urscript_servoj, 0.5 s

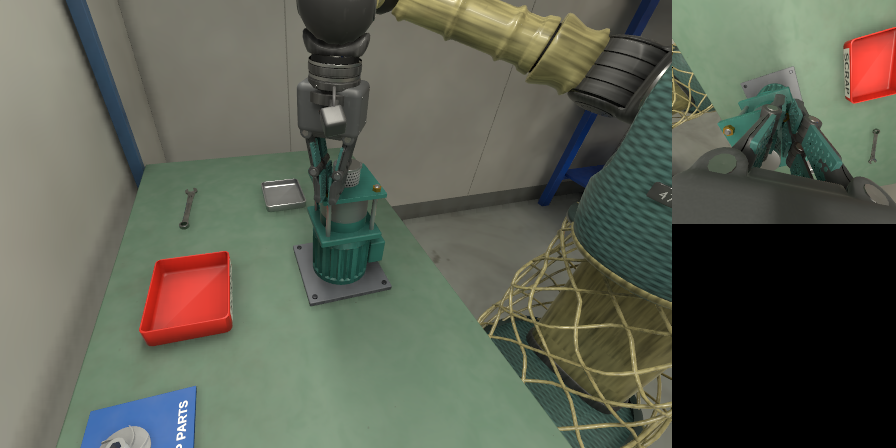R joints 113 52 75 111 -76 -88 -170, 687 -225 983, 0 -1 -100, 74 -67 0, 8. Torso joints 548. Camera 869 151 1234, -37 -70 -61, -90 43 5
servoj([1.9649, 0.9014, 1.3122, 1.9364, -1.3287, -1.5421, -2.9757])
rq_move(237)
set_torso([0.548])

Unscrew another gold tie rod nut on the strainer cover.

servoj([1.9662, 0.9018, 1.3132, 1.9359, -1.3259, -1.5441, -2.9817])
rq_move(203)
